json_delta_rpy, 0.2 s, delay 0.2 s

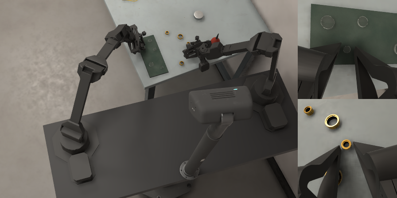R 406 -198 11, 70 12 -70, 17 -98 1, 23. L 453 38 18, -8 -49 -87, -99 15 1, 24. Camera -489 350 1705, 36 -14 -92, -27 -96 4

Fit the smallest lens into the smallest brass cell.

{"right": {"rotation": {"roll": -0.2, "pitch": 0.0, "yaw": 0.2}, "grip": 0.22}, "left": {"position": {"x": 0.4, "y": 0.1, "z": -0.1}, "rotation": {"roll": 0.1, "pitch": -0.1, "yaw": 0.0}, "grip": 0.21}}
